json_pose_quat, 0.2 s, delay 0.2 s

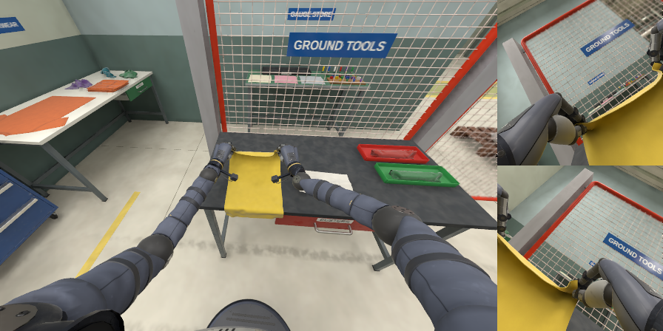R 774 -90 974, 79 23 -58, 55 17 82, 0, tips 17 43 125, 21 54 127, 8 49 126, -13 47 122, -27 49 109. L 768 140 973, 79 -20 -58, -56 14 -82, 0, tips 14 -43 124, 22 -49 125, 4 -47 125, -12 -47 121, -28 -49 109. Base. Head 5 45. Camera 130 7 1510, 70 6 -71, 9 -100 0
{"right": {"position": [0.774, -0.090, 0.974], "rotation": [0.278, 0.531, 0.711, 0.368], "gripper": 0.000, "thumb": [0.017, 0.043, 0.125], "index": [0.021, 0.054, 0.127], "middle": [0.008, 0.049, 0.126], "ring": [-0.013, 0.047, 0.122], "little": [-0.027, 0.049, 0.109]}, "left": {"position": [0.768, 0.140, 0.973], "rotation": [0.283, -0.546, 0.699, -0.364], "gripper": 0.000, "thumb": [0.014, -0.043, 0.124], "index": [0.022, -0.049, 0.125], "middle": [0.004, -0.047, 0.125], "ring": [-0.012, -0.047, 0.121], "little": [-0.028, -0.049, 0.109]}, "base": [0.000, 0.000, 0.000], "head": [0.086, 0.786]}

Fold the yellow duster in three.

{"right": {"position": [0.776, -0.090, 0.934], "rotation": [0.274, 0.532, 0.713, 0.365], "thumb": [0.020, 0.079, 0.105], "index": [0.019, 0.032, 0.116], "middle": [0.005, 0.037, 0.119], "ring": [-0.013, 0.048, 0.122], "little": [-0.028, 0.049, 0.109]}, "left": {"position": [0.770, 0.140, 0.933], "rotation": [0.281, -0.547, 0.702, -0.358], "thumb": [0.020, -0.076, 0.106], "index": [0.018, -0.028, 0.115], "middle": [0.005, -0.038, 0.120]}}
